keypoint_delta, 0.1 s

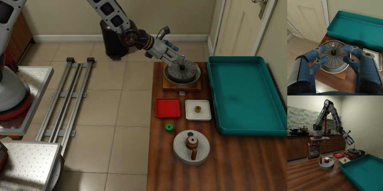R 105 656 797, 73 64 22, 31 -2 -95, 44, tips 19 -30 146, 18 30 146, -18 30 147, -18 -30 146. Camera 1624, -4 75 66, 100 5 0

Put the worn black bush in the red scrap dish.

R525516513502496502501499502t500499500i500500500m500501500r500499500
